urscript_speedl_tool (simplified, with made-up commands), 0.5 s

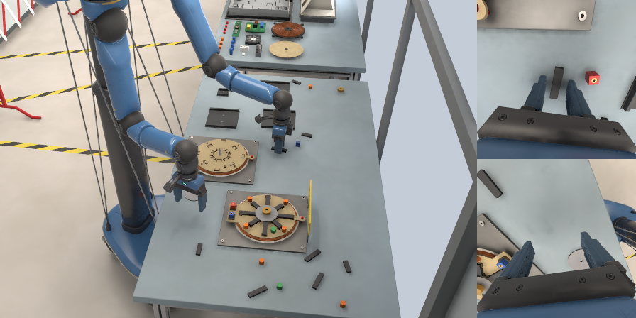R -163 1244 1232, 0 100 0, -87 0 48, 84. L 162 1298 1592, 0 100 0, 28 0 96, 37. Base. Camera 2174, 0 65 76, 100 0 0

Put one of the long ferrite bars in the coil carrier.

right: speedl(in_tool([0.000, 0.000, 0.000, 0.00, 0.00, 0.00]), a=5)
right: rq_move(26)
left: speedl(in_tool([0.000, 0.000, 0.001, 0.00, 0.00, 0.00]), a=5)
left: rq_move(254)
set_base([0.000, 0.000, 0.000])
